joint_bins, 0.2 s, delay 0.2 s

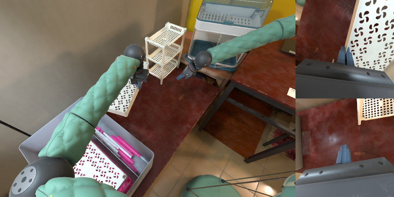R joints 84 42 -111 104 58 -39 52, 808 -107 230, 39 35 -85, 48 -87 -14, 0. L joints 72 42 -79 99 -104 90 7, 804 189 329, 0 0 -100, 75 67 0, 2. Torso joints 827. Base. Camera 350 377 904, 51 -27 -82, -51 -86 -3

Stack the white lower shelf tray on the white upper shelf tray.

128 128 128 128 128 128 128 0 127 144 132 139 132 130 152 0 128 128 128 128
